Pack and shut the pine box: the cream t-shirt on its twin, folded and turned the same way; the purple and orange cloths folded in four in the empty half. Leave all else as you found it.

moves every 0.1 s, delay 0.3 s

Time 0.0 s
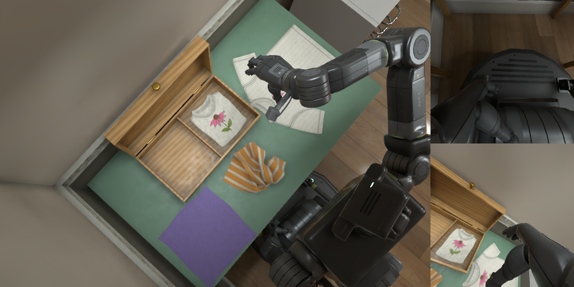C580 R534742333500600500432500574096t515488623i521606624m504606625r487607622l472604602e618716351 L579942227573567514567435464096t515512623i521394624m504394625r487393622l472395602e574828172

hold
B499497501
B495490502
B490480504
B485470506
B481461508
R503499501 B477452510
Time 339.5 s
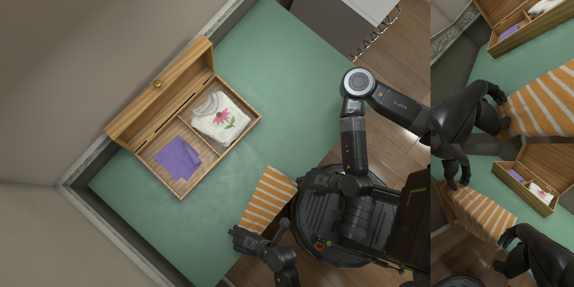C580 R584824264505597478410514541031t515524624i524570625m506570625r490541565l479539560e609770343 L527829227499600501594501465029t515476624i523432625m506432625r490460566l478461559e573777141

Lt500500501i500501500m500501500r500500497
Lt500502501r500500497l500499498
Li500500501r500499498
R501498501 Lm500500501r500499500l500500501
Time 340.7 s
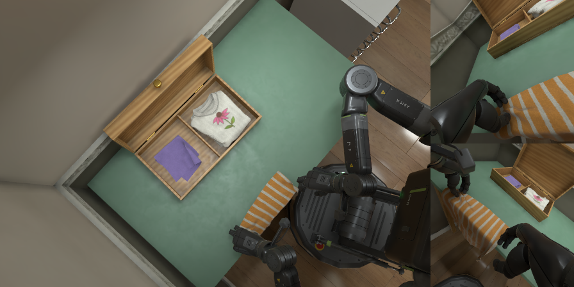C580 R581814264504598480409512540030t515524624i524570625m506570625r490541566l479539560e608764343 L527829226499600501594501465019t516470624i524437625m506436625r490459563l478460558e573777141

R465494511504495504500e501492502
R463494511504495504500
R465500511504496503500
R465506509503497503500
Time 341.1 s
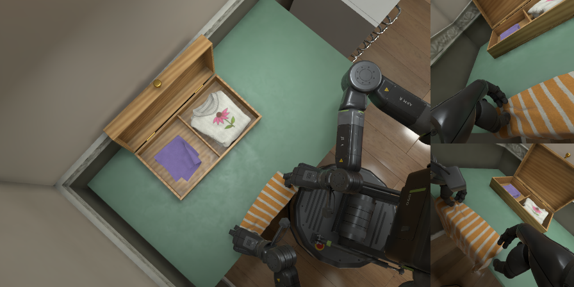C580 R567812268501599485406506534030t515524624i524570625m506570625r490541566l479539560e609760344 L527829226499600501594501465019t516470624i524437625m506436625r490459564l478460558e573777141

R466511508502498502500
R467511507502498502500e495504493
R469510507502498502500e495502493
R472509507502498502500 Lr500500501
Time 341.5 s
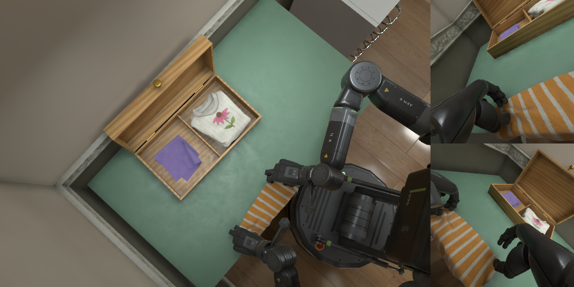C580 R552814272499599490405502530030t515524624i524570625m506570625r490541566l479539560e608760343 L527829226499600500594501465019t516470624i524437625m506436625r490459564l478460558e573777141

R475508507502499502500
R479507506502499502500
R486504503
hold
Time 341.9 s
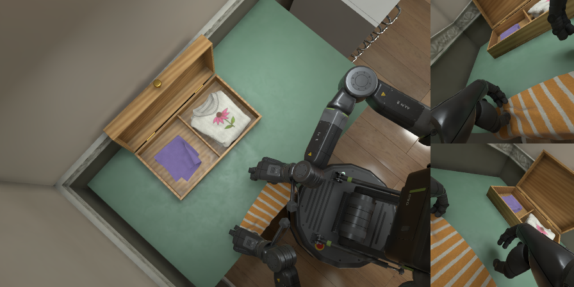C580 R540818275497600493404499528030t515524624i524570625m506570625r490541566l479539560e606762340 L527829226499600500594501465019t516470624i524437625m506436625r490459565l478460558e573777141

hold
hold
hold
hold
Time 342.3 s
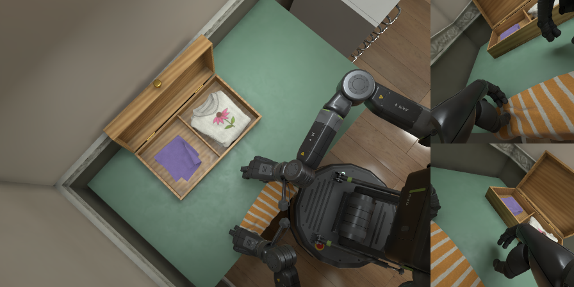C580 R536819275496600494404498527030t515524624i524570625m506570625r490541566l479539560e605763338 L527829226499600500594501465019t516470624i524437625m506436625r490459565l478460558e573777141

hold
hold
hold
hold
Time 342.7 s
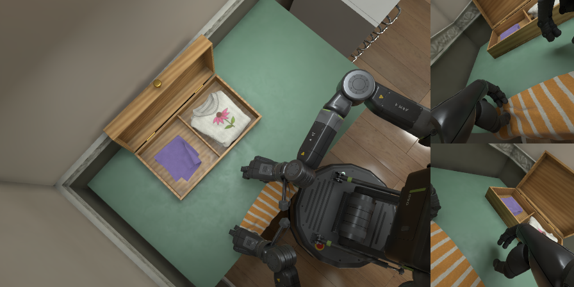C580 R536819275496600494404498527030t515524624i524570625m506570625r490541566l479539560e605763339 L527829226499600500594501465019t516470624i524437625m506436625r490459565l478460558e573777141

hold
hold
hold
hold
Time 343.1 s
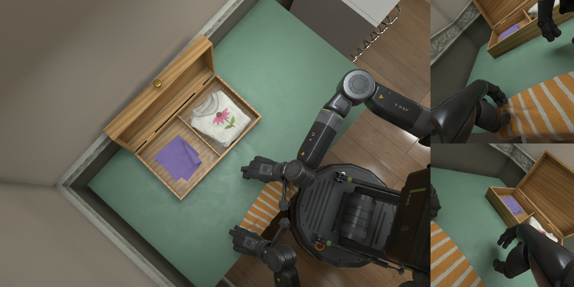C580 R536819275496600494404498527030t515524624i524570625m506570625r490541566l479539560e605763339 L527829226499600500594501465019t516470624i524437625m506436625r490459565l478460558e573777141

R510501499500503500500
R519503497501505499500
R526504496501507499500e500501500
R528504495501508499500e499501498
R530505495501509499500e499504498
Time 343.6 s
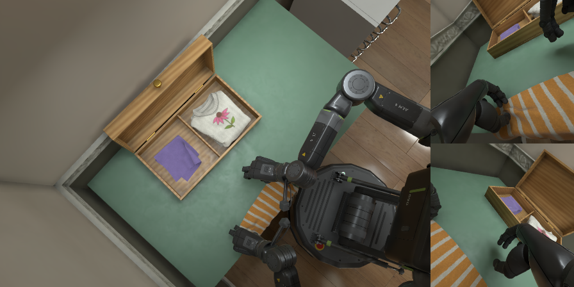C580 R539820275496600494405498530030t515524624i524570625m506570625r490541566l479539560e605763339 L527829226499600500594501465019t516470624i524437625m506436625r490459565l478460558e573777141

R531506494501509499500e498505496
R531506495501509499500
R528505495502508499500
R524510495502507499500
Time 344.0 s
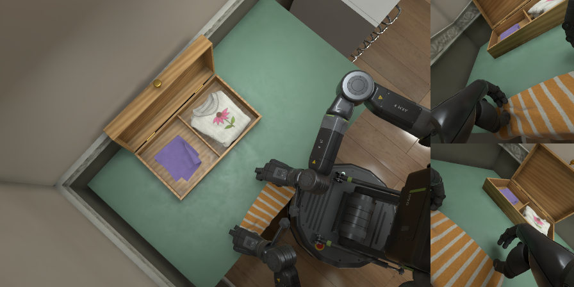C580 R551823273497600496409499542030t515524624i524570625m506570625r490541566l479539560e605765338 L527829226499600500594501465019t516470624i524437625m506436625r490459565l478460558e573777141

R517514496502505498500
R509514498
R504510499500501499500
hold
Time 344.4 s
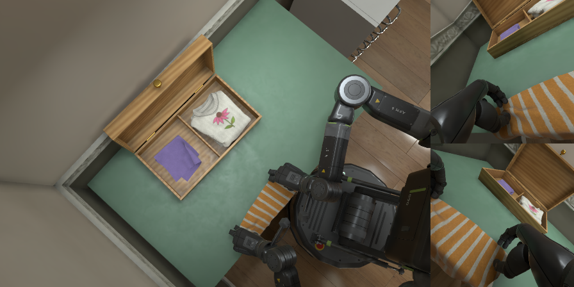C580 R560827271498600499414499550030t515524624i524570625m506570625r490541566l479539560e604768335 L527829226499600501594501465019t516470624i524436625m506436625r490459565l478460558e573777141

R501502501
hold
Ri500499500
Rt500502500m500499500l500500499 Li499500500
R500502501t501507499i499497499m500497499r500500498l500500498 L500501500
R499501501i499496499r500500497l501500497 L499501501
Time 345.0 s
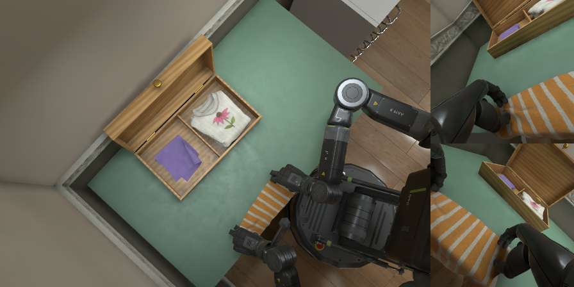C580 R561829271499600498414500551030t515524624i524569625m506569625r490541566l479539560e604770335 L527829226499600501594501465019t516470624i524436625m506436625r490459565l478460558e573777141

R496501502 L497501501500501501500
R494501503t500502500i500499500m500499500r500500497l501500497 L494501502500502501500
R492501504501501501500t500500501m500500501r500500497 L491501503500502501500
R490501504t500499501l500501498e498496498 L488501504500502502500
R487501505r499501500l500501500 L486501504501503502500
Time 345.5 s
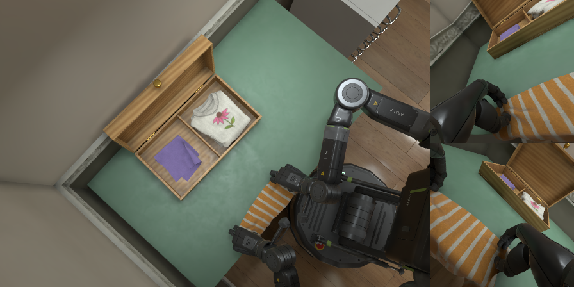C580 R560829271499600498414500551022t515529623i523565624m506566624r490541562l479539556e604770335 L526829227498600501593502463022t515473624i523437625m506437625r490459565l478460558e573777142

R485502506t501497500i501503501m500503500r500498503l500500502 L484502505501504501500
R484502506500501501500 L482502506500504501500
R484502506r500499503 L482502507500504501500
R483502506500501500500t502501500i500501500l500500502 L482502506500504501500
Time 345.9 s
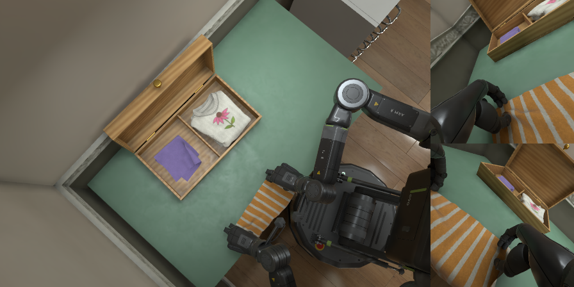C580 R555829272498600499414499552027t514525624i523567625m506567625r490540562l479540556e603768334 L520829228497600502592503460023t515474624i523437625m506437625r490459565l478460558e572778143

R483502506500501500500 L482502506500504500500
R487502505t503503500r500501501l500500502 L485502505500503500500
R493502503t503504500r500501501 L492502503500502501500
Rt503505499r500501501
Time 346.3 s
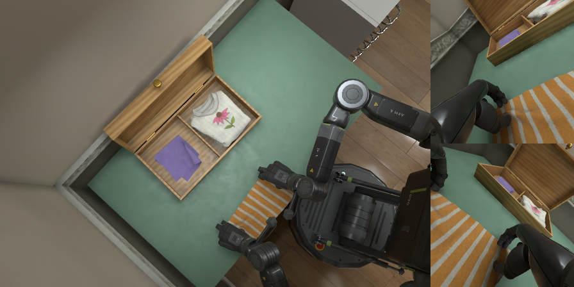C580 R548829274499600499415499553033t514521625i524569625m506570625r490539565l479539558e603768333 L513829231497600502589503455023t515474624i523437625m506437625r490459565l478460558e570778147

Rt502506499
Rt502506499
hold
hold
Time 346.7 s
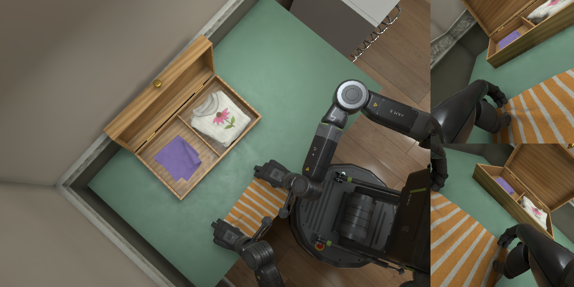C580 R546829275498600499415499553031t516523624i524569625m506570625r490540566l479539559e603768333 L511829231497600502588504453023t515474624i523437625m506437625r490459565l478460558e569778148

hold
R501501501t500502500
Rt500501501
hold
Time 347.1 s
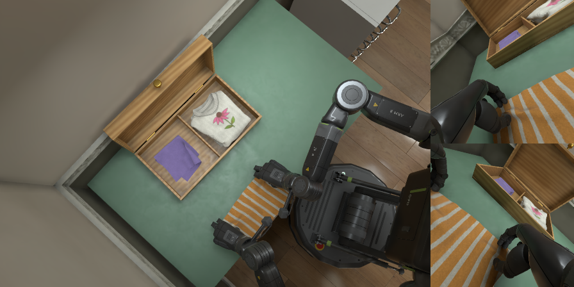C580 R546829275498600499415499553028t516526624i524569625m506570625r490540566l479539559e603769333 L511829231497600502588504453023t515474624i523437625m506437625r490459565l478460558e569778148

Ri500501500
Rt499500500
hold
Rt499499500
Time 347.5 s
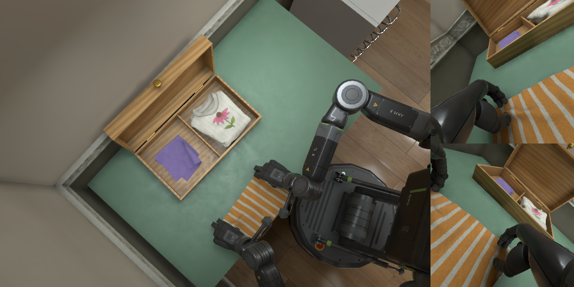C580 R546829275498600499415499553028t516526625i524569625m506570625r490540566l479539559e603768333 L511829231497600502588504453023t515474624i523437625m506437625r490459565l478460558e569778148

Ri500499500
Rt499499500
hold
Rt498499500
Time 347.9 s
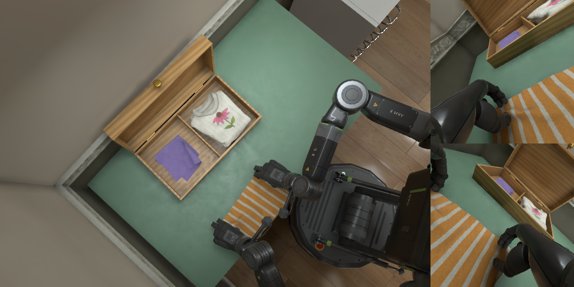C580 R546829275498600499415499553029t516526624i524570625m506570625r490540566l479539559e603768333 L511829231497600502588504453023t515474624i523437625m506437625r490459565l478460558e569778148

Rt498498500
hold
hold
R497502502 L495502501500501500500
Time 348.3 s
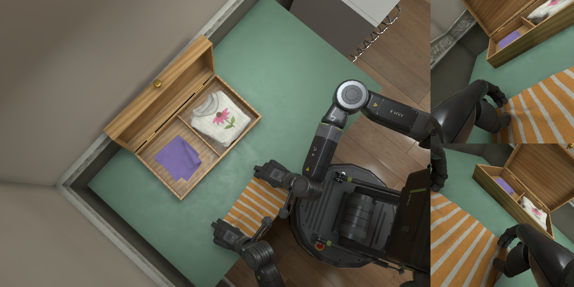C580 R546829275498600499415499553029t516525624i524569625m506570625r490540566l479539559e603768333 L511829231497600502588504453023t515474624i523437625m506437625r490459565l478460558e569778148

R492502504 L490502503500502500500
R487502505500501500500 L485502505500503500500t499500500i500496500m500496500r500501501l500500501
R485502506t499501500e497497496 L483502506500504500500t499502500i500494500m500494500
R483502506t500503500 L481502506500504501500
R482501507501501501500t501504500 L480502506500504501500l501501501
R482502507t502505500 L480502506500504501500
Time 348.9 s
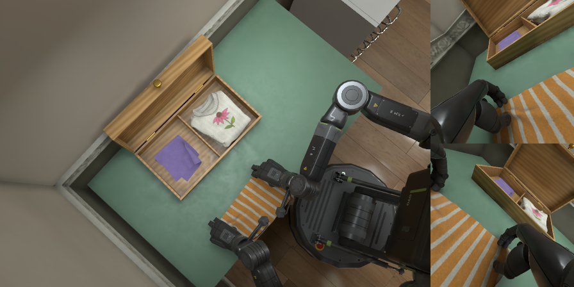C580 R543829276498600499416499554033t513521624i524569625m506570625r490540566l479539559e602768332 L507829233497600502587503451026t515475625i523434625m506434625r491460566l478460559e567778151

R482502506t503505500 L480502507500504500500
R482502506500501500500t503505500 L480502507e493498514
R482502507t504506499 L480502507t500496499e493497515
R482502507 L480502506
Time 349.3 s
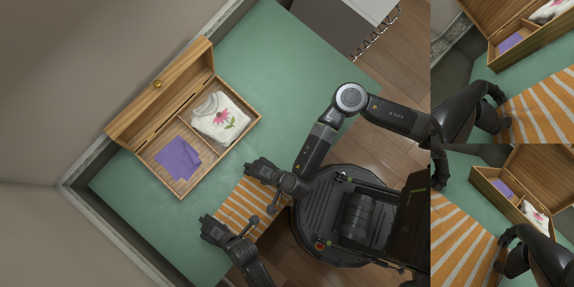C580 R536829277498600499416499555033t512521625i524569625m506570625r490540566l479539559e601768330 L499829235497600502584503446033t515479625i523431625m506431625r491460566l479461560e564778156

R482502507501501501500 L480502506t500495499
R484501506t502504500 L482501506t500496500
R485501506500501501500i500501500 L484501506
R487501505t501502500 L486501505
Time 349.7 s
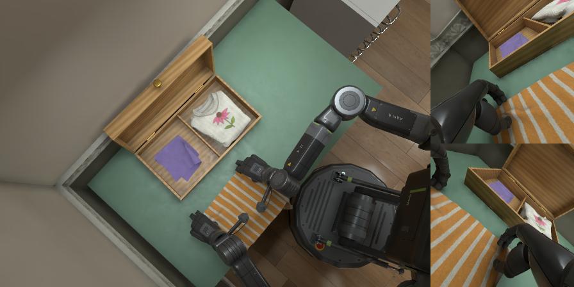C580 R528829279499600499417500556029t515525624i524568625m506570625r490540566l479539559e599768327 L491829237498600502583503445031t515477624i523431625m506431625r491460566l479461560e561777163

R489501504 L488501504
R492501503 L492501503
R495501502t501501500 L494502502
hold
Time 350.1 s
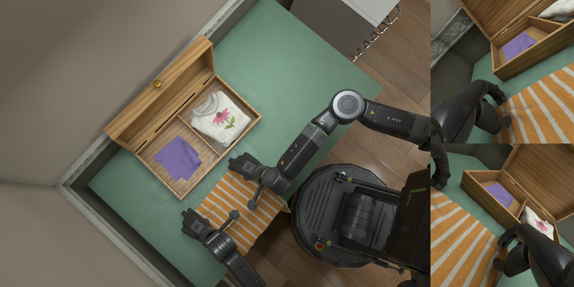C580 R523829281499600499418499557028t516526624i524569625m506570625r490540566l479539559e599768324 L485829239498600502583503445030t515476624i523431625m506431625r491460566l479461560e559777169

Rt501500500 Lt499498500
hold
hold
hold
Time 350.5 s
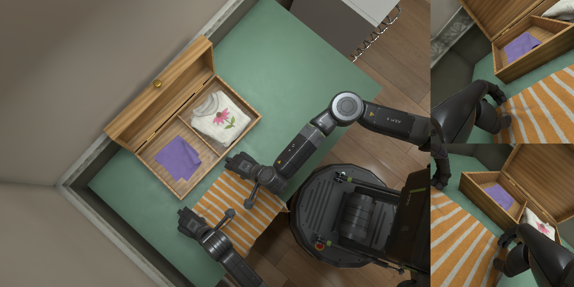C580 R521829281498600499418499557028t516526624i524569625m506570625r490540566l479539559e598768324 L482829240498600502583503445030t515475624i523431625m506431625r491460566l479461560e559777170

Rt500499500
hold
hold
hold
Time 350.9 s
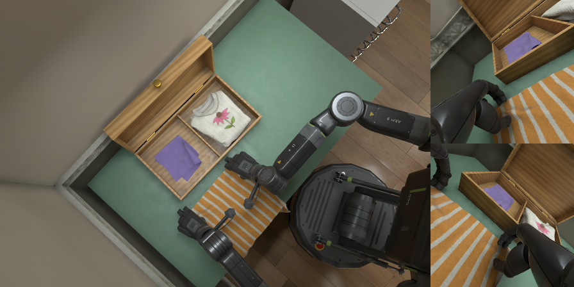C580 R521829281498600499418499557029t516526624i524569625m506570625r490540566l479539559e598768324 L482829240498600502583503445030t515476624i523431625m506431625r491460566l479461560e559777170

hold
hold
Rt500499500
R501500501 L501500499
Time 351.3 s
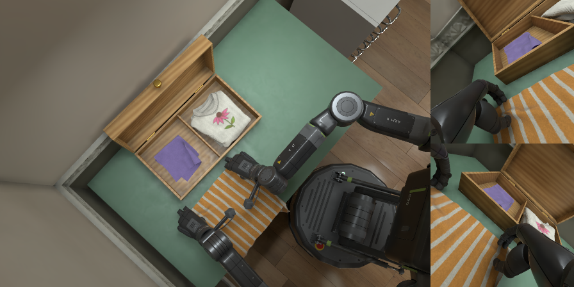C580 R521829281498600499418499557029t515525624i524569625m506570625r490540566l479539559e598768324 L482829240498600502583503445030t515476625i523431625m506431625r491460566l479461560e559777170

R501494501t500498501 L501495499
R501489501e498491500 L500490499
R501489501 L500489500t500500499
Rt500501499 Lt500502500
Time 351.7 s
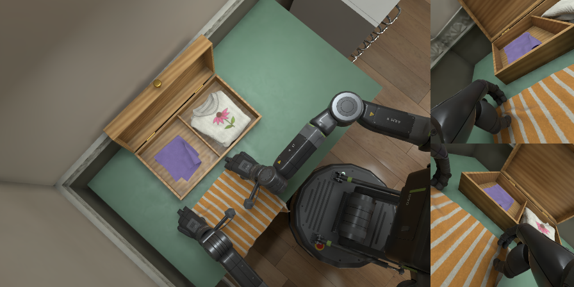C580 R521829282498600499418499557029t515525624i524569625m506570625r490540566l479539559e598768324 L483829240498600501583503445029t515475624i523431625m506431625r491460566l479461560e559777170

Rt500501499
hold
R500499500
hold
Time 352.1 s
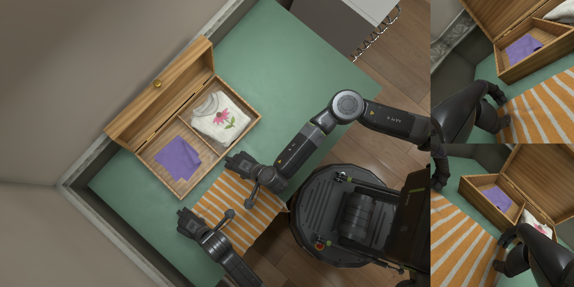C580 R521826282498600499418499557030t515524624i524569625m506570625r490540566l479539559e598766324 L482826240497600502583503445029t514475624i523431625m506431625r491460566l479461560e559776169

Rt500498500i500502500m500502500 Lt501502500i500498500m500498500
R504495498500501501500t500492500i500508500m500508500 L505495498501501501500t501507500i500493500m500493500
R508489495501500502500t500488500i500513500m500512500 L509489495501502502500t500513500i500488500m500488500
R511484491502500504500i500510500 L513484491501503502500m500490500
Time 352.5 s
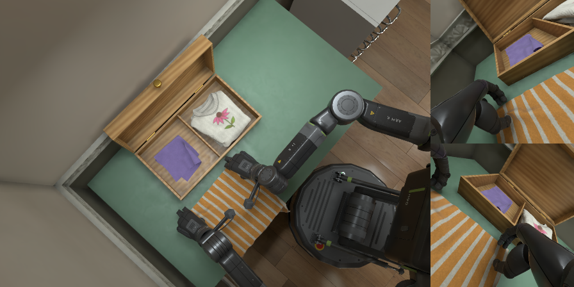C580 R520826282498600499418499557030t515524624i524569625m506570625r490540566l479539559e598766324 L482826240497600502583503445030t514476624i523431625m506431625r491460566l479461560e559776169

R514481489502500504500 L515481489501503502500
R516482488501500504500 L518482487502503502500
R517484487501500504500 L519484486502503502500
R519489484501500503500 L522489484502502502500
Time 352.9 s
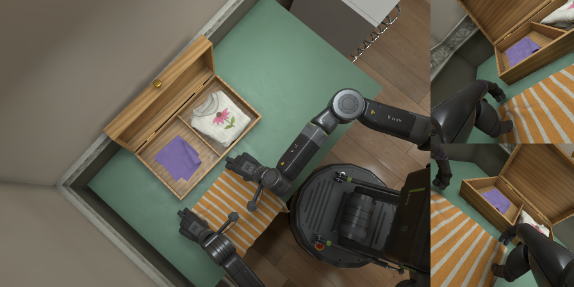C580 R523822279494600501418495557053t515513624i524581625m506581625r490540566l479539559e598763325 L485822238495600503582506443054t515488624i523419625m506419625r491460566l479461560e561775162

R521494481501501502500 L524493482501502502500e514494470
R523497480501501502500 L525497481501501501500
R523498480e497498492 L525497481501501501500
R522498482501500502500 L524498482501501501500
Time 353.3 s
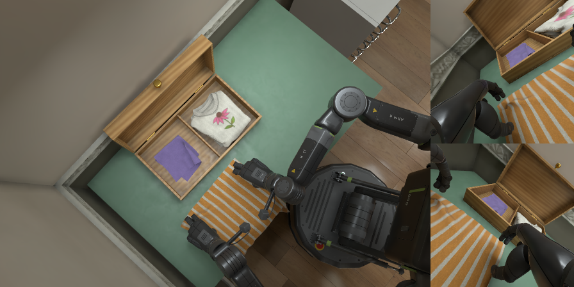C580 R530817273490599502418490557055t515512624i524582625m506582625r490540566l479539559e598762325 L493817232492599506579510440056t515489624i523418625m506418625r491460566l479461560e566773151

R520498483 L523497483501502501500
R518499484500501501500 L520498485501501501500
R516498486500501501500 L518498487501501501500
R511498491 L513499491
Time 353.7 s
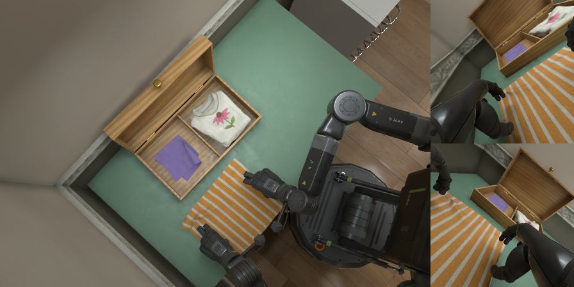C580 R539816265486599504419487557055t515512624i524582625m506582625r490540566l479539559e597762322 L503816224490599507578513439056t515489624i523418625m506418625r491460566l479461560e573771140

R506498497
R502499500 L502499500
hold
hold
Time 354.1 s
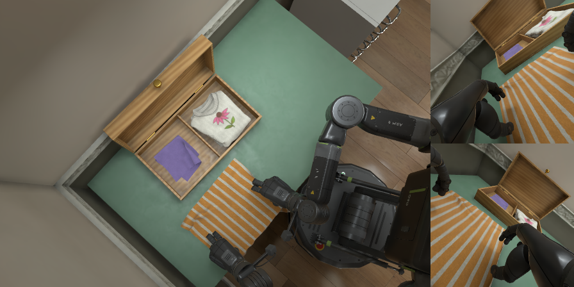C580 R544816261485599504420486558055t515512624i524582625m506582625r490540566l479539559e596763319 L509816219489599509577515438056t515489624i523418625m506418625r491460566l479461560e577770135

R501504501499501498500 L500503499498500498500
R501509502498502496500 L498508498497501497500
R501513503498502495500 L496513498496501496500
R501514504498502494500e500505499 L496514498496501495500
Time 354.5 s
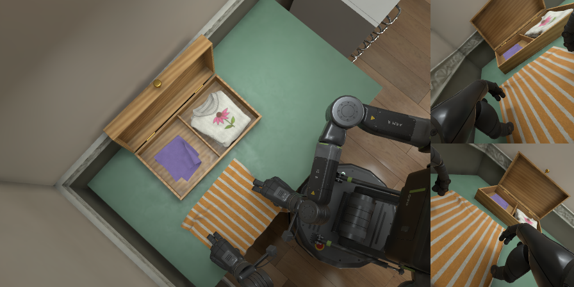C580 R544816261486599504420486558055t515512624i524582625m506582625r490540566l479539559e596763319 L509816219489599509577514438056t515489624i523418625m506418625r491460566l479461560e577770135

R501515504497503494500 L497515497496501495500
R500514504497503495500 L497514498496501496500
R501514502498502496500 L499514499497500497500
R501513501 L500513500498500498500
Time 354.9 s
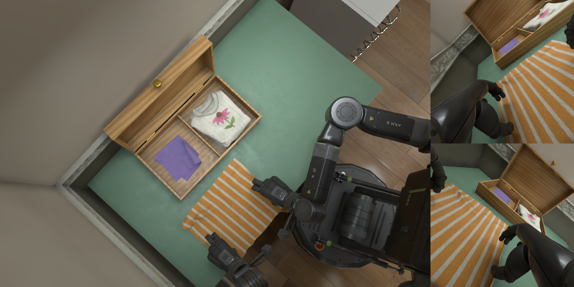C580 R544821262494600502421494561055t515512624i524582625m506582625r490540566l479539559e596766319 L507821218496600504577506437056t515489624i523418625m506418625r491460566l479461560e574772138

R501511500499500499500 L501511500
R501508501 L501508501
R501506501 L501505501
R501504501 L501503501
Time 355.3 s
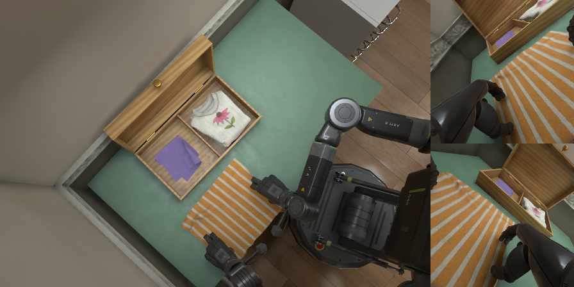C580 R544827262499600499422499563055t515512624i524582625m506582625r490540566l479539559e597769319 L506827217500600500577500436056t515489624i523418625m506418625r491460566l479461560e573774140

Rm500501501
Lt501499500
Rt500500501 Lm500499501
hold
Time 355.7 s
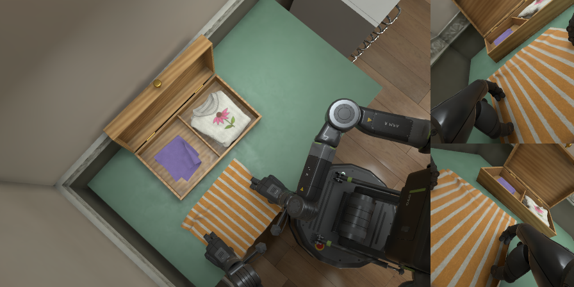C580 R544829262498600498422500563055t515512624i524582625m506582625r490540566l479539559e597770319 L506829217500600500577500436056t514489624i523418625m506418625r491460566l479461560e573774140

hold
Lt502499500
Rt500499500 Lm500498501
Lt502498500
Rm500502501
hold
Lm500497501
hold
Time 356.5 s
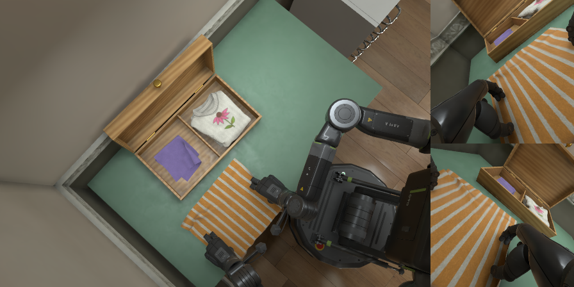C580 R544829262499600498422500563055t515511625i524582625m506582625r490540566l479539559e597770319 L506829218499600500577501436056t515489624i523418625m506419625r491460566l479461560e573774140

Lt501498501
hold
Rt500504500i500495500m500496501 L501503500t500494500i500505500m500504500
Rm500495500 Lt500496500m500505500
Ri500495500 Li500505501m500505500
Rt500505500i500495500m500495500 Lt500495500i500504501m500505500
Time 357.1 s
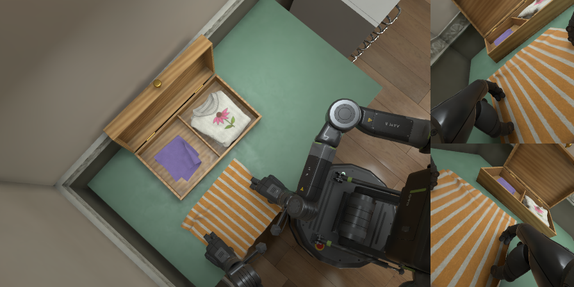C580 R544829262498600498422500563054t515512625i524581625m506581625r490540566l479539559e597770319 L506829217499600500577501436055t515488625i523419625m506418625r491460566l479461560e573774140

Ri500495500m500495500 Li500505500m500505500
R502503501501500500500i500495500 Li500506500m500505500
Rt500505500i500495500m500495500 Lt500495500i500506500m500505500
Rt500505500i500495500m500496500 Li500506500m500505500
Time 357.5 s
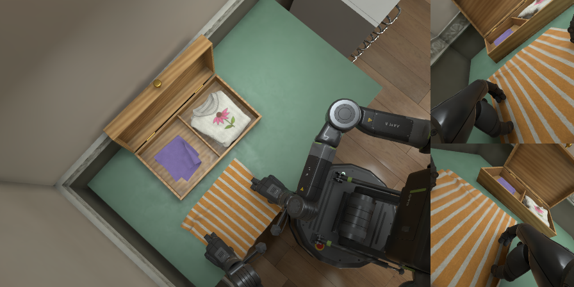C580 R544829262499600498422500563047t515513625i524574625m506576625r490540566l479539559e597770319 L506829218499600500577501436047t515486625i523424626m506425625r491460566l479461560e573774140

Rt500506500i500495500m500496500 Lt500494500i500507500m500505500
Ri500495500m500496500 Lt500494499i500507499m500505500
Rt500507500i500495500m500496500 Lt501493499i500507499m500505500
Ri500495500m500496500 Lt501494500i500507500m500505500
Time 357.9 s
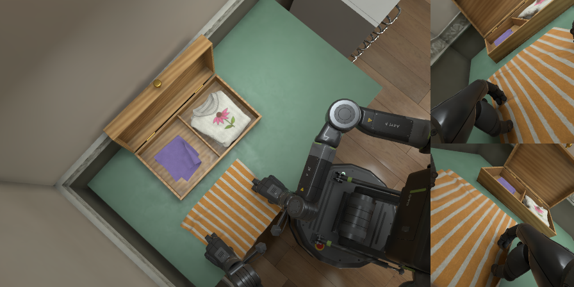C580 R544829262499600498422500563040t515514625i524568625m506571625r490540566l479539559e597770319 L506829218499600501577501436039t514484625i523431626m506431625r491460566l479461560e573774140

R500504502500500500500t500502499i500495500m500496500 Lm500505500
Ri500495500m500496500 Lt500494500i500505500m500505500
Ri500495500m500496500 Lt500494500i500507500m500505500
Rt500501500i500495500m500496500 Lt500493500i500507500m500505500
